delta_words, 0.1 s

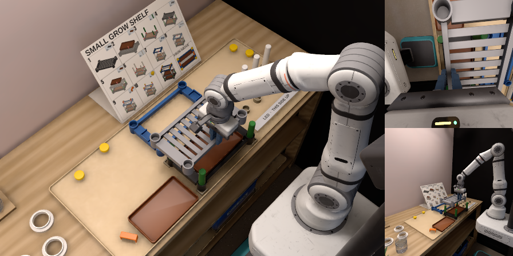R 75 1092 687, -1 100 0, -73 0 68, 11. Base. Camera 1286, 0 83 55, 100 0 0

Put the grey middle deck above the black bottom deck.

R right 36 down 18 away 16 tipaway 0 close 11
